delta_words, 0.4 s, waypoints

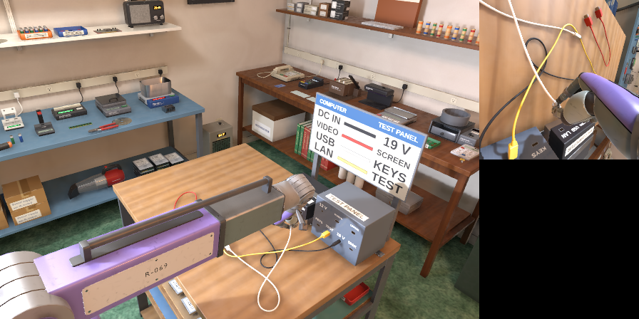R 185 744 860, 54 74 39, -84 47 28, 0, tips 15 44 122, 17 62 122, 6 34 71, -8 29 64, -17 31 57. Base. Camera 825, 1 50 86, 100 -2 0

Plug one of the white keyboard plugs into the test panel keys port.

R right 9 down 2 near 4 tipnear 12 cw 10 tipright 20t505528484i504473490m500500499r500500499l501500501 B500500500
